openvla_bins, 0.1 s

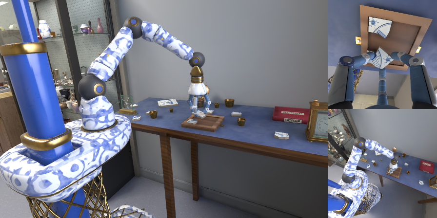R 170 14 986, 7 95 31, 61 20 -77, 45, tips 0 -30 146, 26 16 146, -27 15 147. Base. Camera 399, -8 -95 -31

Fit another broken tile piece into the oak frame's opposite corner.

132 131 122 131 156 137 53 128 128 128 128 128 128 128 128 128 128 128 128
